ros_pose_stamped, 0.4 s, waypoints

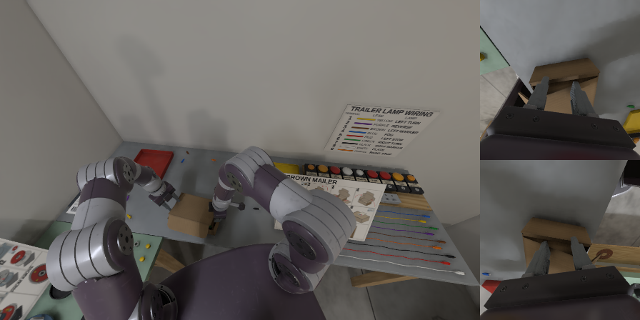R 360 -17 99, 12 19 -98, -98 18 -8, 42. L 475 176 100, -9 -19 -98, 63 -77 9, 44. Base. Camera 17 -22 863, 62 -19 -76, -29 -96 0
right_pose: {position: {x: 0.3597, y: -0.0167, z: 0.0993}, orientation: {x: -0.639, y: 0.761, z: 0.033, w: 0.105}}
right_gripper: {position: 0.0422}
left_pose: {position: {x: 0.4747, y: 0.1764, z: 0.1001}, orientation: {x: 0.939, y: 0.328, z: -0.075, w: 0.072}}
left_gripper: {position: 0.0437}
base: {forward: 0.0000, left: 0.0000, turn_left: 0.000}

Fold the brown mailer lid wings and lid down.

right_pose: {position: {x: 0.3629, y: -0.0229, z: 0.1104}, orientation: {x: -0.639, y: 0.762, z: 0.034, w: 0.104}}
right_gripper: {position: 0.0419}
left_pose: {position: {x: 0.4807, y: 0.1754, z: 0.1130}, orientation: {x: 0.939, y: 0.329, z: -0.075, w: 0.071}}
base: {forward: 0.0000, left: 0.0001, turn_left: 0.000}
